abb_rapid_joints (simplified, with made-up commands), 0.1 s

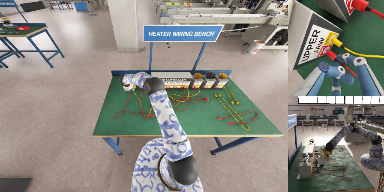R joints -17 58 25 67 -55 43 -117, 695 289 46, 48 -2 -87, -87 0 -48, 17, tips 0 28 103, 8 6 144, -10 7 144. Torso joints 539. Base. Head 0 49. Camera 18 151 711, 66 0 -75, 0 -100 0
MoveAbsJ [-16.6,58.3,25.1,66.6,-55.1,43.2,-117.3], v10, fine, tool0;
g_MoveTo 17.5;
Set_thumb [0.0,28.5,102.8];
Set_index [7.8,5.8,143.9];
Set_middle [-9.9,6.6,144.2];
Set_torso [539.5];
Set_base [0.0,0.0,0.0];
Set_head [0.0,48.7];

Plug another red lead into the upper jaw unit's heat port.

MoveAbsJ [-16.5,58.6,25.1,66.1,-55.1,43.2,-117.5], v20, fine, tool0;
g_MoveTo 2.4;
Set_thumb [0.0,28.6,102.3];
Set_index [0.8,3.5,140.2];
Set_middle [-4.0,5.2,141.2];
Set_base [0.1,0.0,0.0];
